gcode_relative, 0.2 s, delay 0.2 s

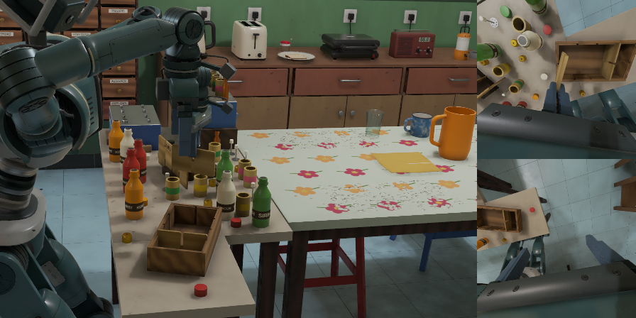R 306 -371 429, 0 0 -100, 0 -100 0, 110. L 404 119 220, -1 1 -100, -54 -84 0, 4. Base. Camera 157 -1558 838, 20 91 -35, 98 -20 5

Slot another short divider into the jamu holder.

T2 G91 G1 X-8.5 Y-40.2 Z-15.7 A-0.1 B0.1 C4.6 S0.0
